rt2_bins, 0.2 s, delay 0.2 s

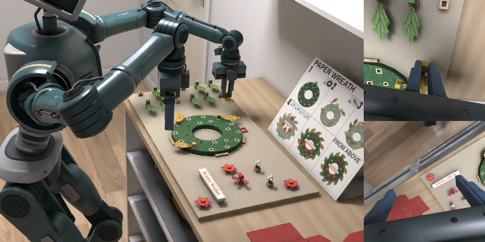R 363 -235 1150, 0 0 -100, 0 100 0, 110. L 562 324 927, -2 4 -100, 98 21 -1, 12. Base. Camera 373 -1370 1778, 2 87 -50, 100 0 3

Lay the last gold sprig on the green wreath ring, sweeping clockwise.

0 128 128 128 128 128 128 0 133 87 128 126 128 114 227 128 128 128
